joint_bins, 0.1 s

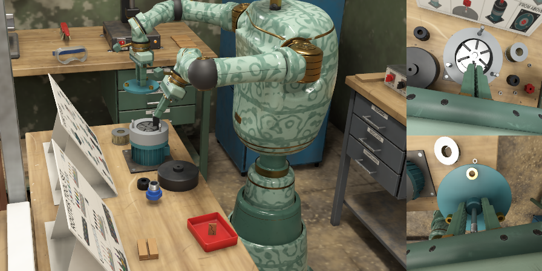R joints 90 55 -86 111 124 -111 81, 436 -259 200, 0 0 -100, 18 -98 0, 27. L joints 95 9 -102 112 89 -103 141, 426 -24 175, 49 -2 -87, 1 -100 3, 3. Torso joints 398. Base. Camera 822 1706 979, -27 -85 -45, -96 29 4

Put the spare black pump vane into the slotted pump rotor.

128 128 128 128 128 128 128 2 126 127 127 127 126 129 128 0 128 128 128 128
